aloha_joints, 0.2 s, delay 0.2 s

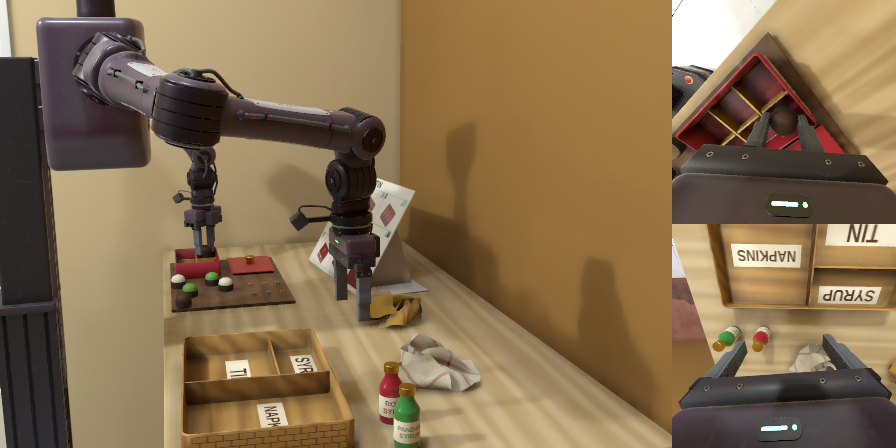R joints 56 72 -67 96 -81 -11 111, 430 -401 187, 0 0 -100, 0 100 0, 110. L joints 72 82 -122 69 -41 13 35, 308 624 58, 0 0 -100, 76 65 0, 39. Torso joints 851. Base. Camera 58 -1581 573, 28 94 -20, 96 -28 -1
[1.258, 1.430, -2.124, 1.212, -0.722, 0.229, 0.610, 0.35, 0.971, 1.259, -1.166, 1.680, -1.417, -0.196, 1.941, 1.00, 0.851, 0.000, 0.000, 0.000]

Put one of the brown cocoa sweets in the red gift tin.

[1.232, 1.406, -2.130, 1.186, -0.695, 0.247, 0.622, 0.49, 0.971, 1.259, -1.166, 1.680, -1.417, -0.196, 1.941, 1.00, 0.851, 0.000, 0.000, 0.000]
